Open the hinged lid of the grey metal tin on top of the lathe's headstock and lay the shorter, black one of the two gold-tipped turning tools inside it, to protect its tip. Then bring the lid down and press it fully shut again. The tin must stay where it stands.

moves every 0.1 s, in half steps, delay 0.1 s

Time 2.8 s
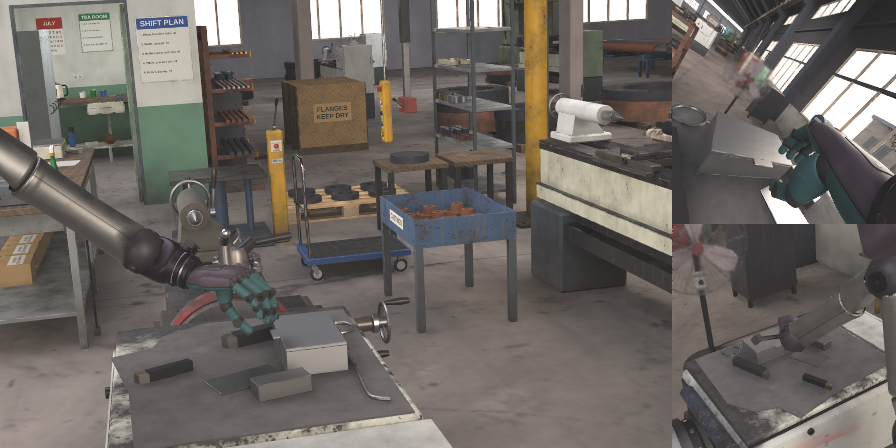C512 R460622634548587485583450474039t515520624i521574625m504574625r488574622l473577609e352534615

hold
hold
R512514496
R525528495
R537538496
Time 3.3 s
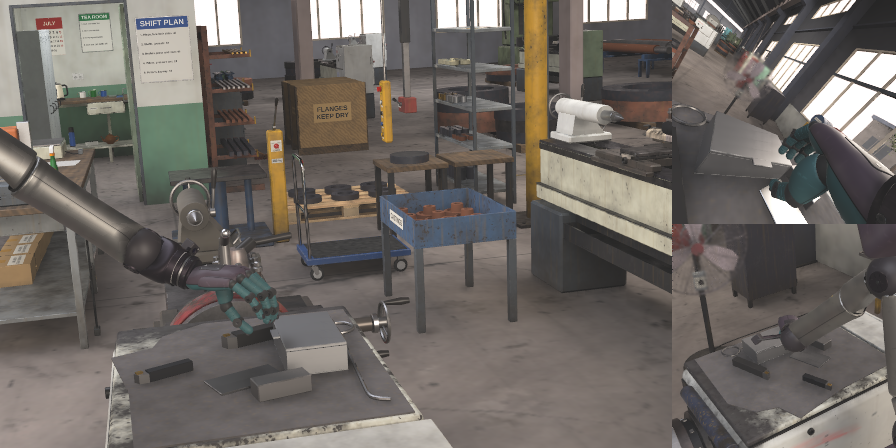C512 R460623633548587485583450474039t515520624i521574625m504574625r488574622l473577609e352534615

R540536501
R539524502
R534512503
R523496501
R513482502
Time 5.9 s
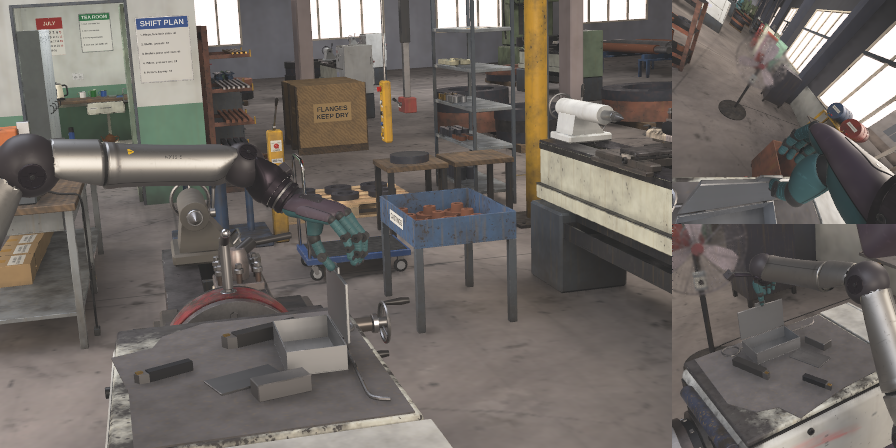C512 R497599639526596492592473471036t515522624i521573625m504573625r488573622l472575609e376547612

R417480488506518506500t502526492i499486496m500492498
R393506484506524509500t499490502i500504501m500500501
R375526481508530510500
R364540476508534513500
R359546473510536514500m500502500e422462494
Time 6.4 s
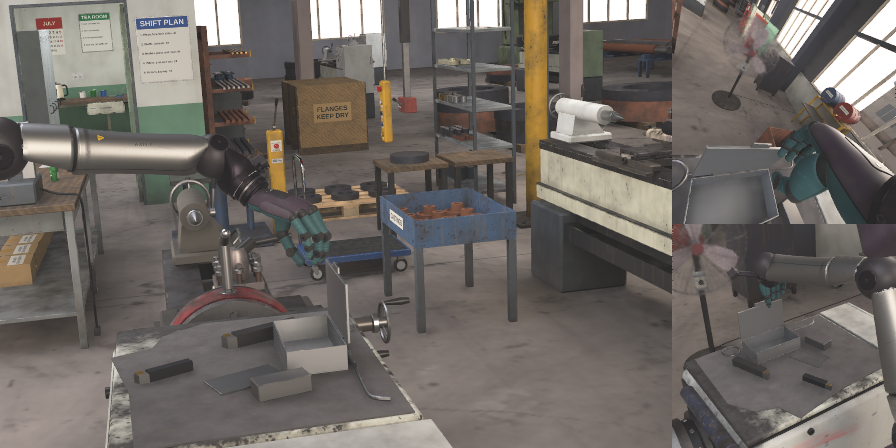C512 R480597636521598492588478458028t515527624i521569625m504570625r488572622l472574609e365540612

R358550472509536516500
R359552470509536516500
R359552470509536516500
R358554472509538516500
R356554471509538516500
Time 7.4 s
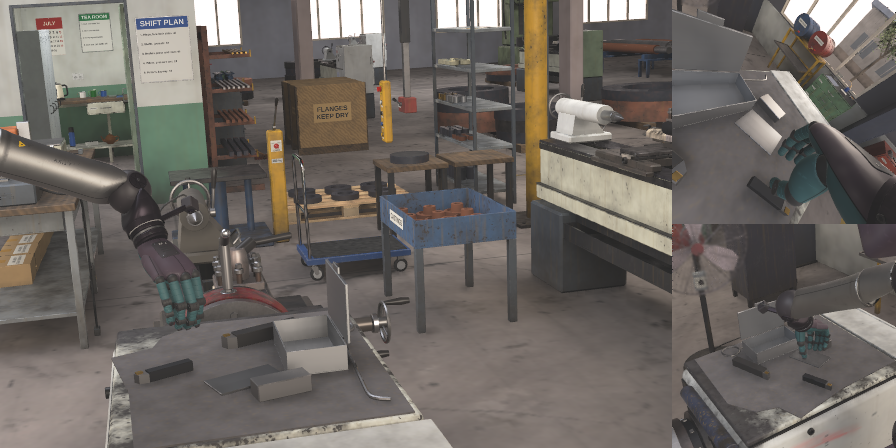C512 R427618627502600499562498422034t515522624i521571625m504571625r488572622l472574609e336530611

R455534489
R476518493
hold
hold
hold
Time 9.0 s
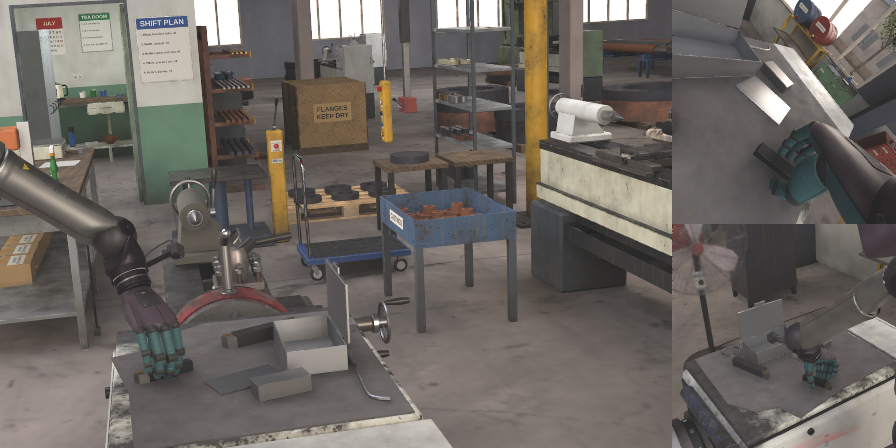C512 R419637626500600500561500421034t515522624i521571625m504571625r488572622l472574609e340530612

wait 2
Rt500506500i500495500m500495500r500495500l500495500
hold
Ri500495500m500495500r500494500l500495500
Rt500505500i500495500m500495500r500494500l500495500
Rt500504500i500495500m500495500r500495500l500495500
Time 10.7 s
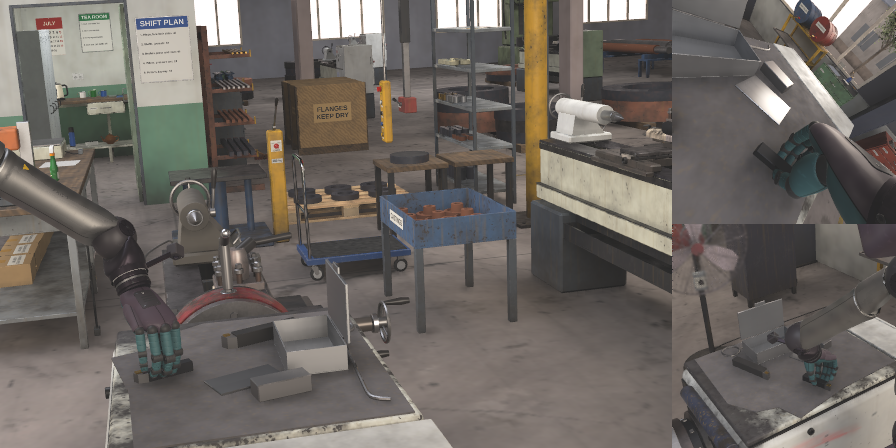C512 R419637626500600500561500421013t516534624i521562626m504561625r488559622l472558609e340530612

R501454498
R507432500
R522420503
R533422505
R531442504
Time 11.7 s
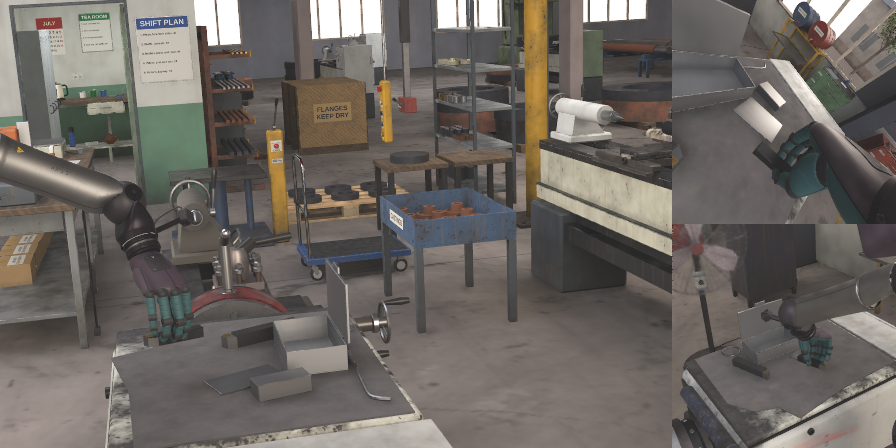C512 R425623627499600500561501421013t517534624i521563626m505561625r488558622l472558609e336530611

R501496498
R518494502498492499500
R543492507498482499500
R575488514500468500500
R599484518501460498500e558512493
R615482522501454498500
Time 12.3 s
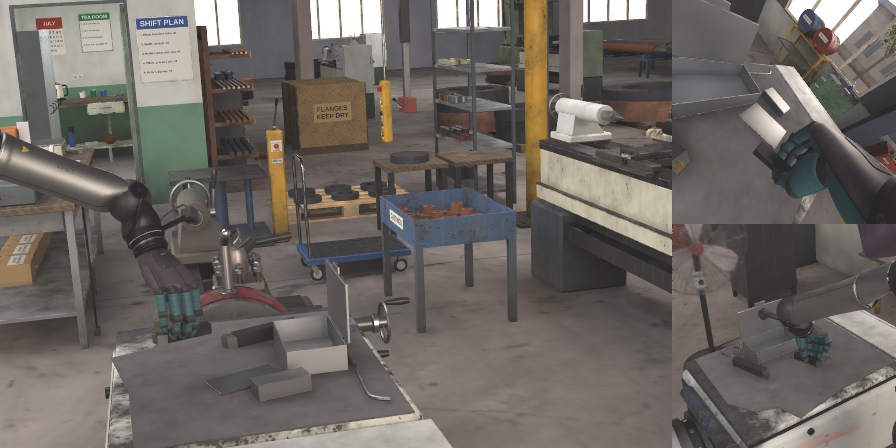C512 R430622628500600500566500425013t516534624i521562626m504561625r488558622l472558609e339530611

R624482523501450498500
R630484525501450498500t499523490
R636488526501452498500
R638492528501456498500
R636498526501460498500
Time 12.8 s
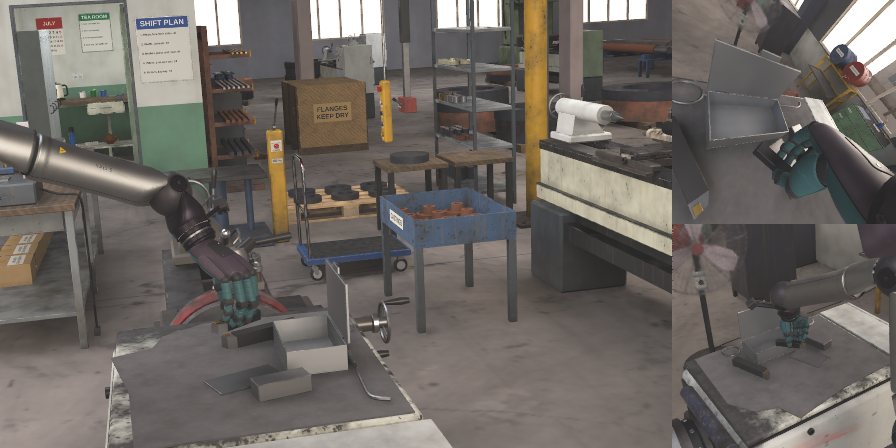C512 R453619633499600500586501449013t516534624i521562625m504561625r488558622l472558609e354534610

R619514524501466498500
R596530519499474497500e586552490
R563554511499484497500
R535570505499490497500
R516574501
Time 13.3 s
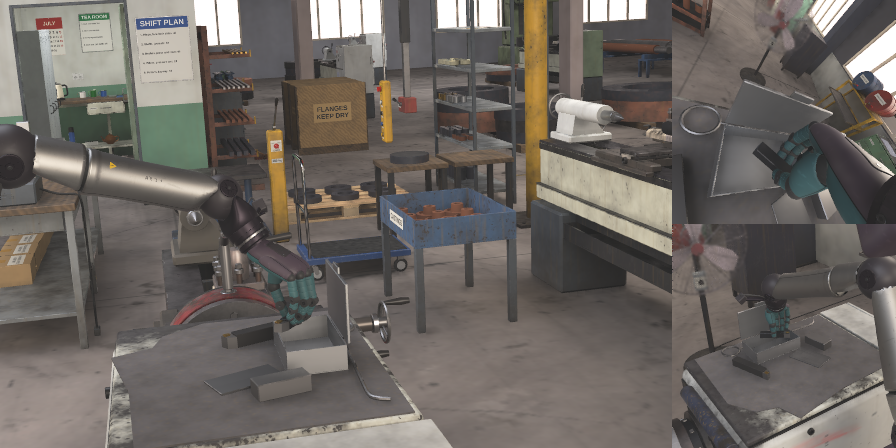C512 R476623638499600500595501469013t516534624i521562625m504561625r488558622l472558609e371544608

R506568502
R500554500
R498540499
R498522499
hold
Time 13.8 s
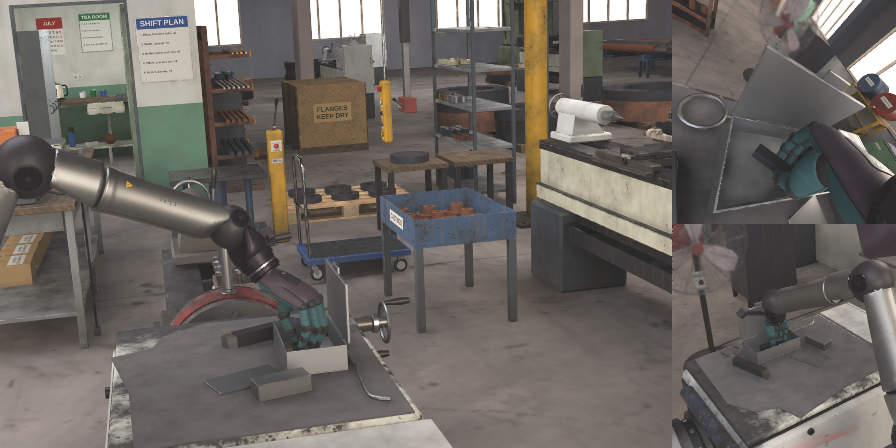C512 R478635638500600500596500471013t516534624i521562625m504561626r488558622l472558609e377547609

hold
hold
hold
hold
R497500498t499518494i499490497m500495498r500497499
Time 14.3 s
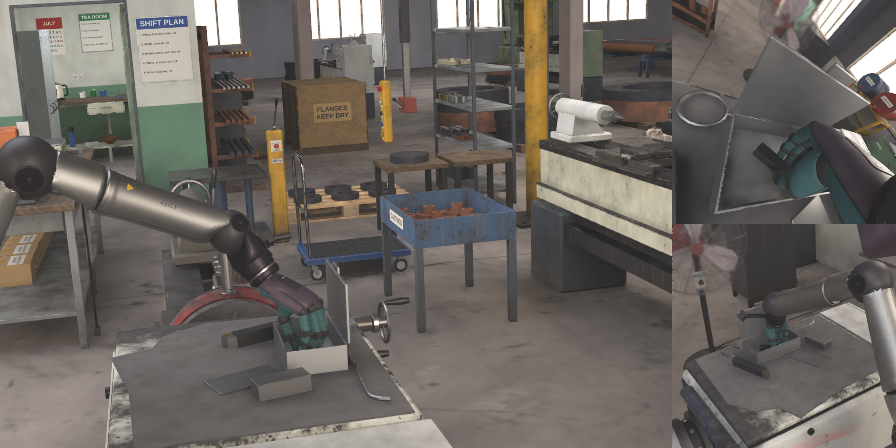C512 R478637638500600500596500471013t516534624i521562625m504560626r488558622l472558609e377548610

Rt500506498i500496499m500498499r500499500
Rt500499500i500501500m500501500r500501500l500501500
Rt500497500i500503500m500503500r500503500l500504500
Ri500503500m500504500r500504500
Rt500498500
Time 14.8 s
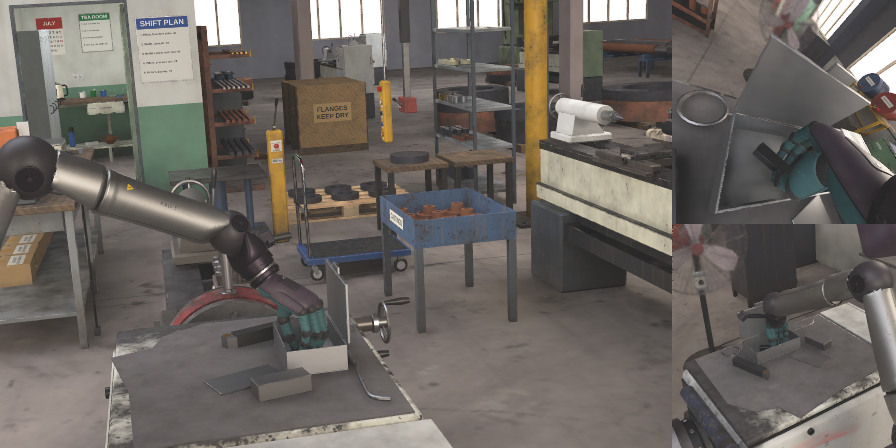C512 R478637638500600500596500471017t516531624i521564625m504562626r488560622l472559609e377548610

R498494499m500502500r500504500l500504500
R498474499t500499500i500499500r500504500l500506500
R498450499i500499500
R498424499501496498500
R498408499501490496500
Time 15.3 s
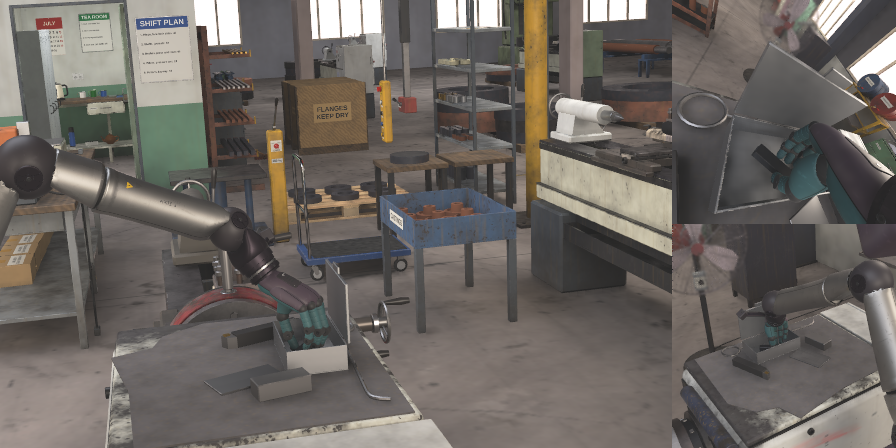C512 R478634638500600500596500471021t516530624i521565625m504565626r488566622l472567609e376547609

R502402501501478488500r500500499
R504402501498470484500
R506404502499462480500
R509404501500458478500e466482458
R509404501500456478500e467486452
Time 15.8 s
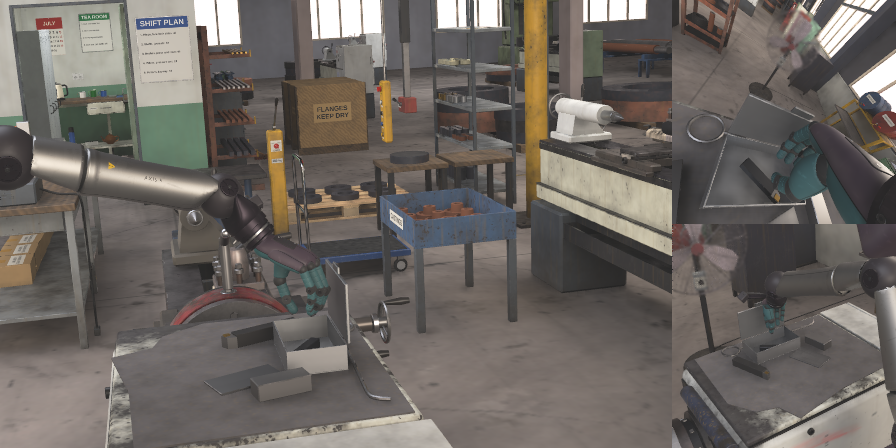C512 R479617639507600500598493484021t516529624i521564625m504565626r487566621l472568609e370542606

R509404501498456477500e474490449
R513412502499460480500
R519424503499466483500
R542446506500474486500
R561468510
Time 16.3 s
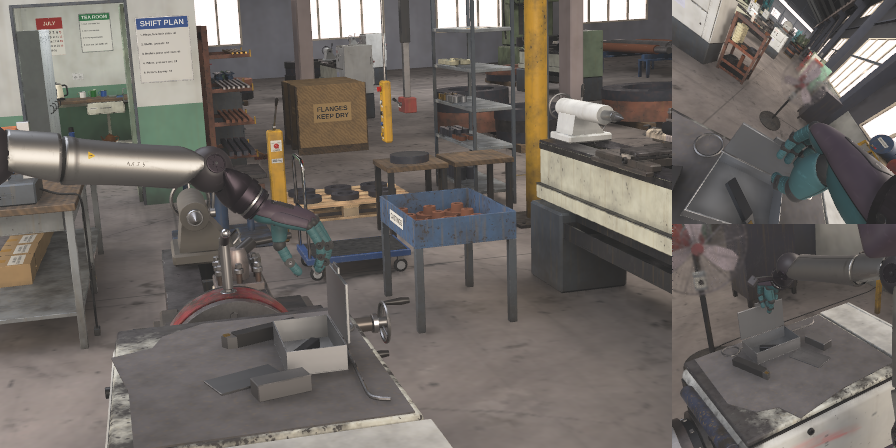C512 R482600640520598503597480511021t516529624i521564625m504565626r487566621l472568609e365541597

R565496510
R554520510501496498500
R533538505
R513542502
R503534499
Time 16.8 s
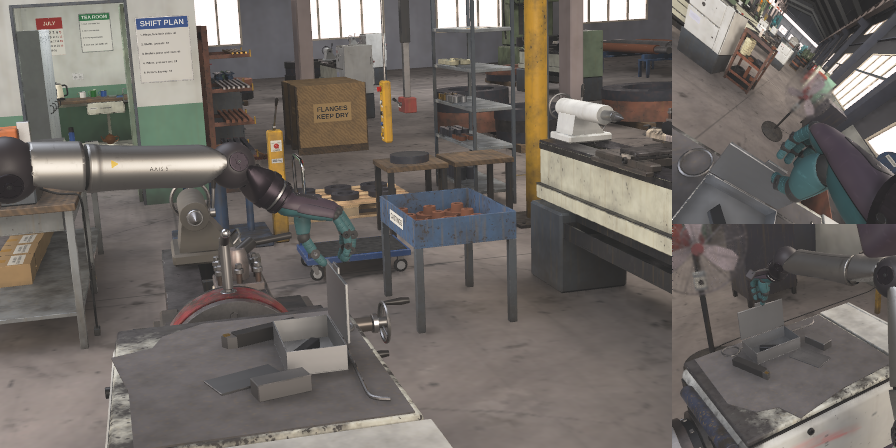C512 R493599642523597505595476518021t516529624i521564625m504565626r487566621l472568609e374546596

R497520501
hold
hold
hold
hold
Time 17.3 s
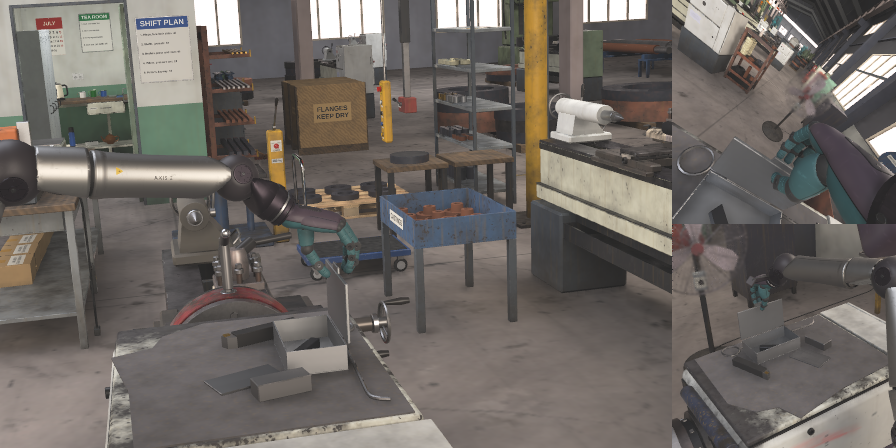C512 R494603642523597505595476518021t516529624i521564625m504565626r487566621l472568609e375547596

R482500495
R462502492
R434506487499500504500
R409510482498500506500
R394522479498500511500
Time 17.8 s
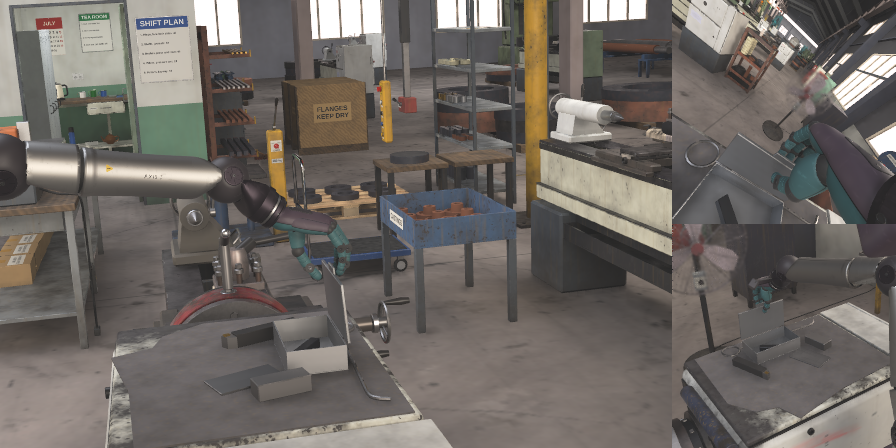C512 R488604641523597505596477518021t516529624i521565625m504565626r487566621l472568609e371545596

R387540478497500512500
R394562479498500513500e440472493
R407578481498500513500
R430584487498500513500
R452580489498500511500
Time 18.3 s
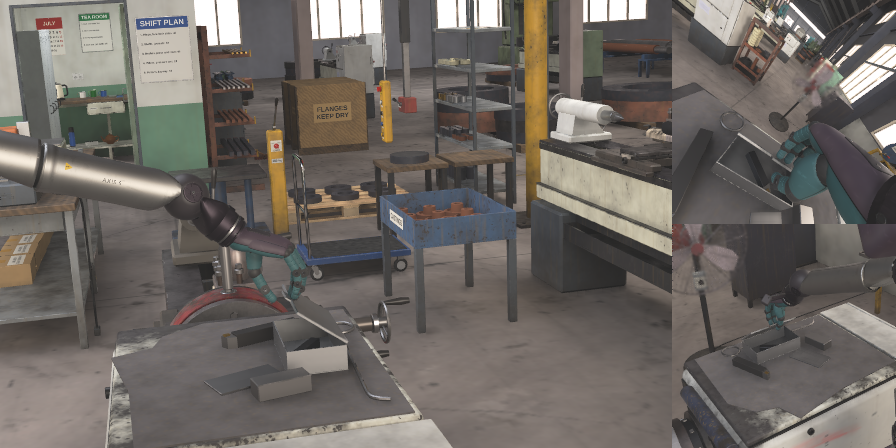C512 R469614637516599503597484519021t516529624i521565625m504565626r487566621l472568609e358538595

R470566494499500509500
R482550498498500506500
R488534497499500504500
R492524497
R495518497
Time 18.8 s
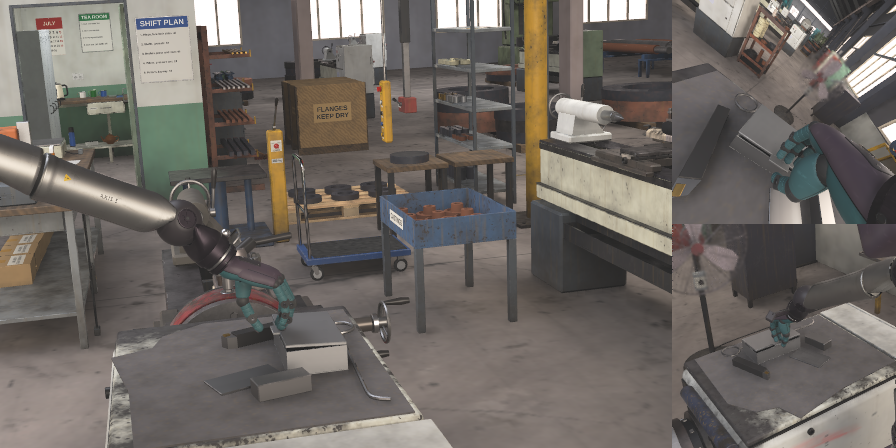C512 R464625636511599502598489519021t516529624i521565625m504565626r487566621l472568609e358538595

R497514498
R498510499
hold
Ri500501500
hold
hold
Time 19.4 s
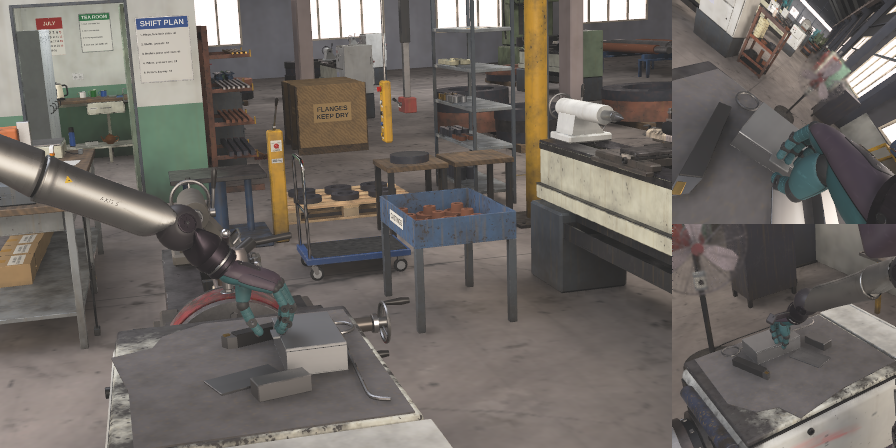C512 R464626636511599502598488519020t516529624i521564625m504564625r487566621l472568609e359538596

R492484497t499487500i499515500m499515500r500512500l500512500
R486458496t499480501i499525500m499524500r500513501l499518500
R471426493t500482500i499526499m500525499r500513501l500516500
R453400490t500490500i500509500m500509500r500510500l501508499
R432390486i501498500m501499500
R417390483
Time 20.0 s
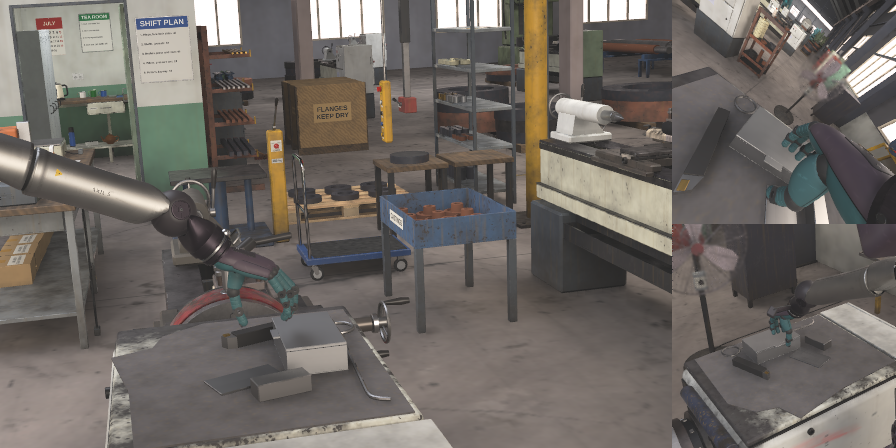C512 R461618636511599502598489518064t515510624i520589625m504589625r487581622l472586610e353536595

R410398483m500497500r500501500
R412406484
R426424489
R443442491
R465466495
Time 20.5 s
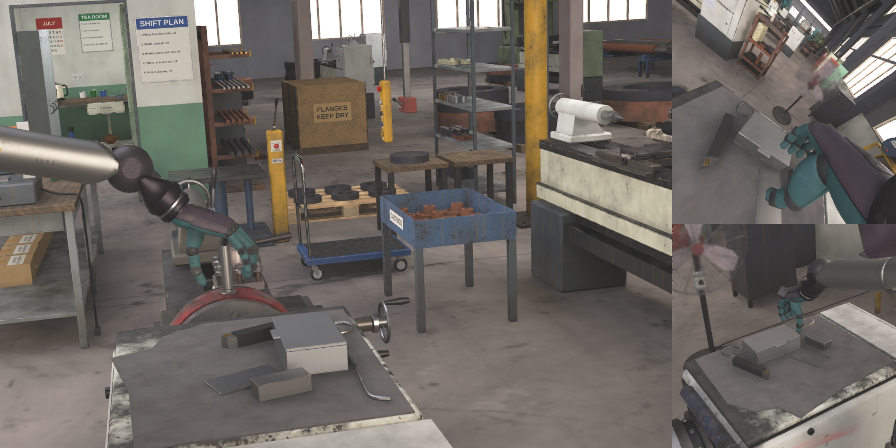C512 R445599632511599502598489518060t515509624i521584625m504584625r487585622l472586609e330529602

hold
hold
hold
hold
hold
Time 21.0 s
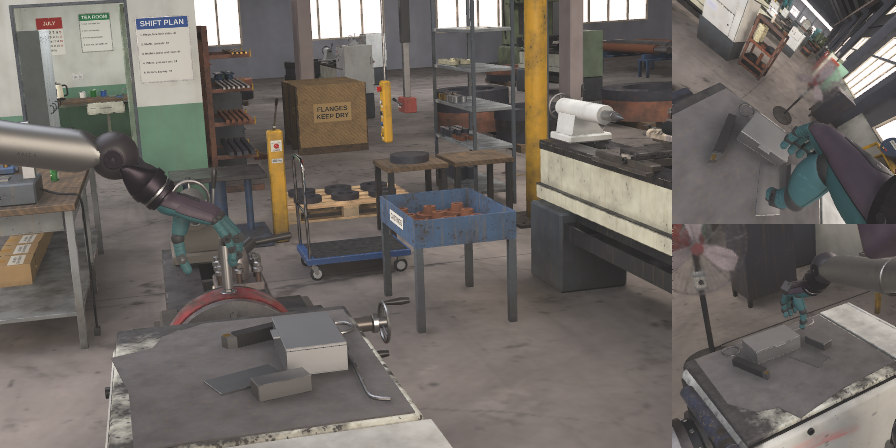C512 R441595632511599502598489519060t515509624i521584625m504584625r487585622l473586609e324529609

hold
hold
hold
hold
hold
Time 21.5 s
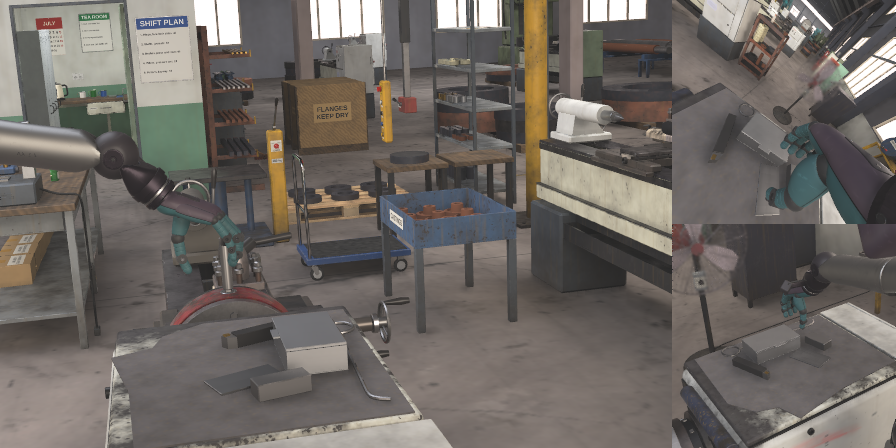C512 R441595632510599502598489519060t515509624i521584625m504584625r487585622l473586609e324529609

hold
hold
hold
hold
hold
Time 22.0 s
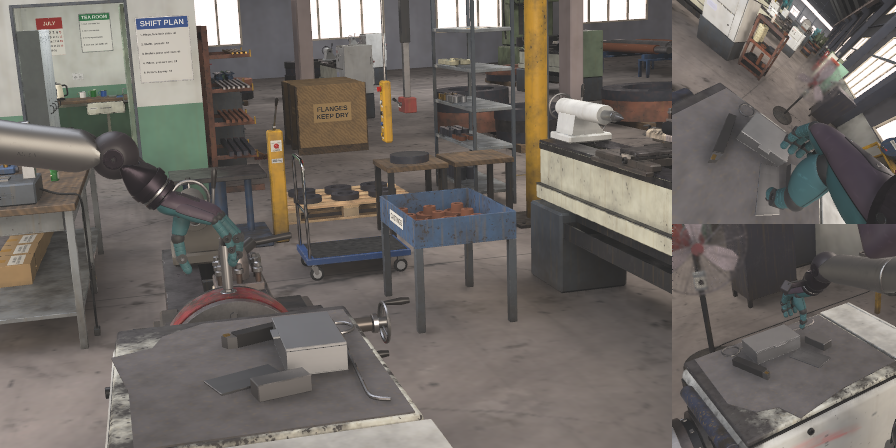C512 R441595632510599502598489519060t515509624i521584625m504584625r487585622l472586609e324529609

done
